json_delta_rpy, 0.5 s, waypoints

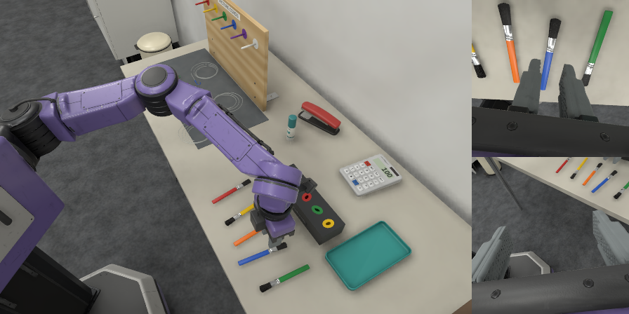R 431 -101 257, -6 87 -48, 100 4 -5, 94. L 610 239 88, -1 -1 -100, 62 -78 0, 25. Camera 657 -79 752, -22 60 -77, 96 29 -5

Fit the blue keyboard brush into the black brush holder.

{"right": {"position": {"x": 0.5, "y": 0.1, "z": -0.2}}, "left": {"position": {"x": -1.0, "y": -0.3, "z": -65.2}, "rotation": {"roll": -8.6, "pitch": 11.5, "yaw": -0.9}}}
